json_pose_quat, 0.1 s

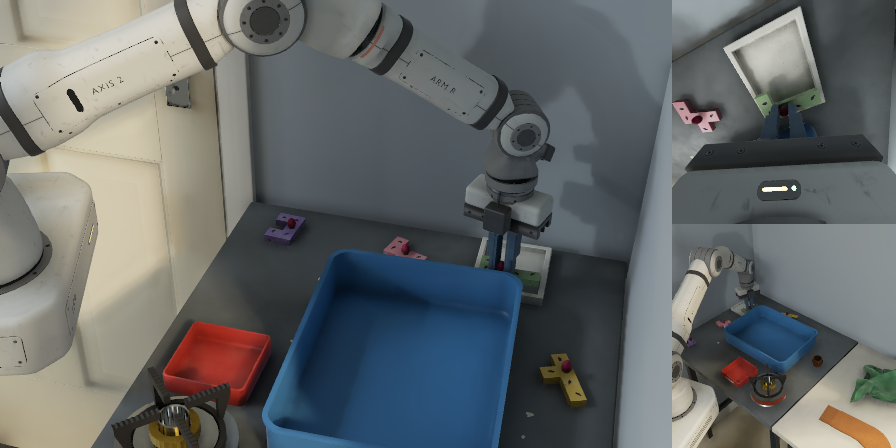R 751 62 828, 1 -1 -100, 79 -61 1, 12. Base. Camera 445 -1052 1672, 5 82 -57, 100 -6 0
{"arm": {"position": [0.751, 0.062, 0.828], "rotation": [0.005, 0.896, 0.443, 0.003], "gripper": 0.012}, "base": [0.000, 0.000, 0.000]}

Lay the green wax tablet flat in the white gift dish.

{"arm": {"position": [0.751, 0.060, 0.823], "gripper": 0.009}}
